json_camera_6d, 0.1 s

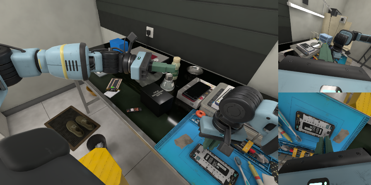R 239 183 452, -1 75 66, -97 -17 17, 7. L 104 -77 421, 97 15 -18, -23 64 -73, 0. Base. Camera 507, 0 -75 -66
{"right": {"position": [0.239, 0.183, 0.452], "rotation": [-0.243, 0.643, -0.727, -0.970, -0.171, 0.174], "gripper": 0.007}, "left": {"position": [0.104, -0.077, 0.421], "rotation": [-0.002, -0.755, -0.656, -0.231, 0.639, -0.734], "gripper": 0.000}, "base": [0.000, 0.000, 0.000]}

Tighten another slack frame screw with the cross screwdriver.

{"right": {"position": [0.238, 0.185, 0.454], "rotation": [-0.527, 0.557, -0.641, -0.850, -0.356, 0.389], "gripper": 0.005}, "left": {"position": [0.104, -0.077, 0.421], "rotation": [-0.002, -0.755, -0.656, -0.231, 0.638, -0.734], "gripper": 0.000}, "base": [0.000, 0.000, 0.000]}
